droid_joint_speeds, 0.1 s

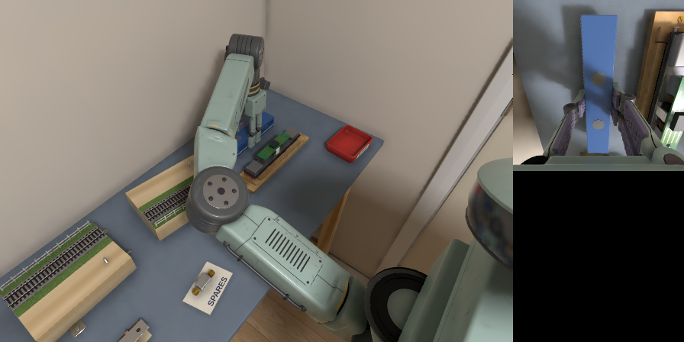R joints -14 111 83 75 71 102 25, 737 -259 23, 0 0 -100, -100 0 0, 36. Torso joints 451. Base. Camera 298 276 636, 41 -54 -74, -79 -61 1

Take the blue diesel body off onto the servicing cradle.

[0.00, 0.00, 0.00, 0.00, 0.00, 0.00, 0.00, 0.54, 0.000, 0.000, 0.000, 0.00]
